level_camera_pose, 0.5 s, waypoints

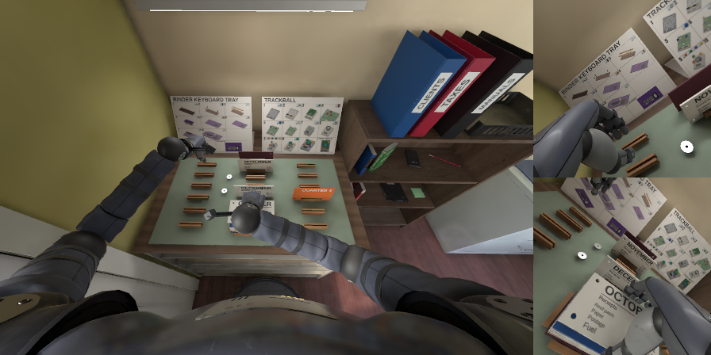R -60 608 282, 2 100 2, 2 -2 100, 87, tips 15 -5 124, 21 97 125, 4 97 125, -12 97 121, -28 94 108. L -254 541 498, 0 99 17, -1 17 -99, 21, tips 16 -29 125, 21 -64 125, 4 -64 126, -13 -65 122, -27 -66 110. Base. Head 0 54. Camera 716, 0 81 58, 100 0 0
R485652320502600502502498600087t500500500i500500500m500500500r500500500l500500500 L437635374500599517499517401021t500500500i500500500m500500500r500500500l500500500 B500500500 E500500

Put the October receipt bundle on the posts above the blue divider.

R485656320502600501502499600083t500502500i500499500r500499500 L437635375
